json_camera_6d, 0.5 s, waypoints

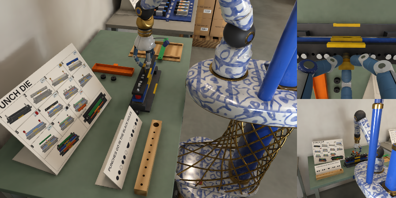R -15 -157 1032, 0 74 67, -66 50 -56, 16, tips 0 -16 146, 13 8 146, -14 8 147. Base. Camera 1530, 0 -75 -66
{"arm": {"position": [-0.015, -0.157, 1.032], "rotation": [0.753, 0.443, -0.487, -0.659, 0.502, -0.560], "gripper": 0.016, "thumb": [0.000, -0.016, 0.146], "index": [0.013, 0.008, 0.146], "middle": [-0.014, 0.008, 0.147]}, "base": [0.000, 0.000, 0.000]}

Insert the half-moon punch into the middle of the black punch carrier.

{"arm": {"position": [-0.015, -0.138, 1.048], "rotation": [0.752, 0.447, -0.484, -0.659, 0.498, -0.564], "gripper": 0.001, "thumb": [0.000, -0.011, 0.144], "index": [0.007, 0.005, 0.143], "middle": [-0.006, 0.003, 0.143]}, "base": [0.000, 0.000, 0.000]}
